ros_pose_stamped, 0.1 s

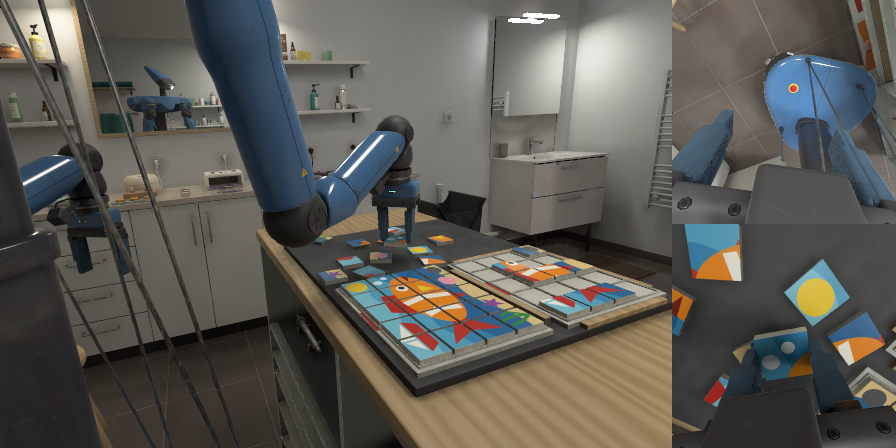R 450 -377 928, 6 0 -100, -16 -99 -1, 47. L 235 217 911, 0 0 -100, 0 -100 0, 94. Base. Camera -368 -460 1172, 93 25 -25, 25 -97 -6
right_pose: {position: {x: 0.4500, y: -0.3771, z: 0.9280}, orientation: {x: -0.996, y: 0.082, z: -0.032, w: 0.001}}
right_gripper: {position: 0.0469}
left_pose: {position: {x: 0.2350, y: 0.2170, z: 0.9110}, orientation: {x: 1.000, y: -0.001, z: 0.000, w: 0.002}}
left_gripper: {position: 0.0940}
base: {forward: 0.0000, left: 0.0000, turn_left: 0.000}

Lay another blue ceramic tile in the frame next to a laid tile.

right_pose: {position: {x: 0.4430, y: -0.4342, z: 0.9287}, orientation: {x: -0.999, y: -0.036, z: -0.033, w: -0.005}}
right_gripper: {position: 0.0359}
left_pose: {position: {x: 0.2350, y: 0.2168, z: 0.9110}, orientation: {x: 1.000, y: -0.001, z: 0.000, w: 0.002}}
base: {forward: -0.0001, left: -0.0001, turn_left: 0.000}
